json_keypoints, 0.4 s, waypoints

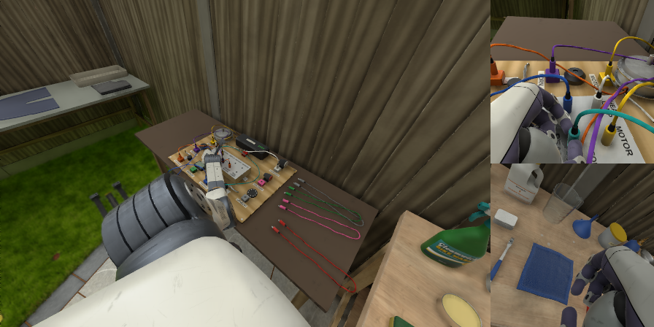R 392 -471 1202, 0 0 -100, 100 0 0, 6, tips 18 32 106, 18 62 108, 7 44 74, -10 40 66, -22 39 59. L 372 825 857, 60 31 -74, 41 -91 -5, 2, tips 19 -35 107, 18 -58 108, 7 -45 62, -10 -43 55, -22 -42 51. Base. Head 58 43. Camera 93 70 1558, 38 62 -69, 85 -52 0
{"right": {"points": [392.7, -470.6, 1322.3, 378.9, -470.9, 1202.4, 405.4, -470.9, 1202.3], "thumb": [18.1, 31.5, 106.2], "index": [18.2, 62.4, 107.9], "middle": [6.6, 43.5, 73.9], "ring": [-9.8, 40.3, 66.0], "little": [-21.5, 39.5, 59.4]}, "left": {"points": [300.8, 787.4, 946.0, 376.7, 815.1, 856.5, 367.8, 834.7, 857.7], "thumb": [19.5, -35.2, 106.5], "index": [18.2, -58.2, 108.3], "middle": [6.6, -45.4, 62.1], "ring": [-10.1, -43.4, 55.3], "little": [-22.2, -41.6, 50.6]}, "base": [0.0, 0.0, 0.000], "head": [1.020, 0.759]}

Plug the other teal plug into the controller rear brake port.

{"right": {"points": [393.1, -470.2, 1322.5, 379.2, -470.5, 1202.6, 405.9, -470.5, 1202.5], "thumb": [18.0, 31.3, 106.3], "index": [18.2, 62.0, 107.4], "middle": [6.6, 43.9, 73.6], "ring": [-9.8, 40.2, 65.6], "little": [-21.5, 39.5, 59.2]}, "left": {"points": [301.6, 787.1, 947.9, 377.2, 815.2, 858.5, 369.0, 833.5, 859.6], "thumb": [19.0, -46.5, 100.8], "index": [20.7, -46.4, 102.2], "middle": [6.6, -45.3, 62.2], "ring": [-10.2, -43.5, 55.1], "little": [-21.6, -42.0, 50.3]}, "base": [-0.1, 0.0, 0.000], "head": [1.018, 0.759]}
